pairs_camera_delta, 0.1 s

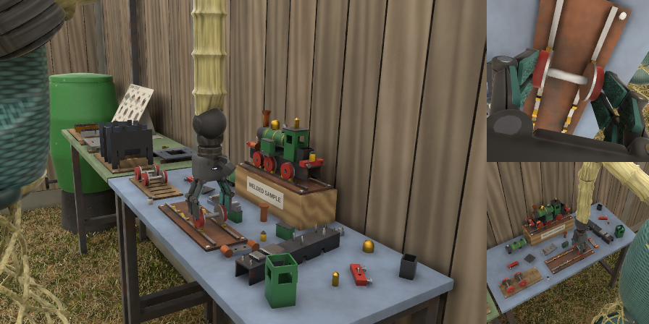R -89 124 1137, -2 97 26, -86 12 -50, 80. Base. Camera 484, 2 -97 -26

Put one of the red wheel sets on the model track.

position x=+0 y=+3 z=+1 grip=-11 | base forward=+0 left=+0 turn_left=+0.0
